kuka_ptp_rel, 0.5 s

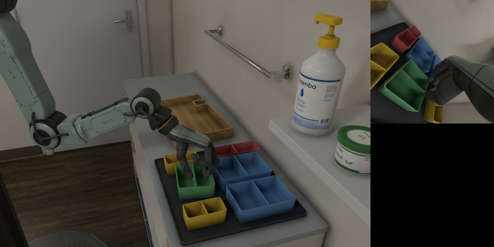R joints 33 7 110 -2 -72 -24, 539 -314 94, -2 -32 -95, 96 -26 6, 28, tips 20 33 148, 31 79 150, 9 80 150, -13 48 79. Torso joints 656. Base. Camera 227 -994 686, 33 81 -49, 92 -38 -1

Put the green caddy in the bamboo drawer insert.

PTP_REL {A1 -1.63, A2 -0.68, A3 0.94, A4 -1.19, A5 -0.30, A6 1.51}
GRIP(26.2)
SET_thumb({thumb_x 0.0, thumb_y 1.0, thumb_z 0.0})
SET_middle({middle_x -0.4, middle_y -1.0, middle_z -0.6})
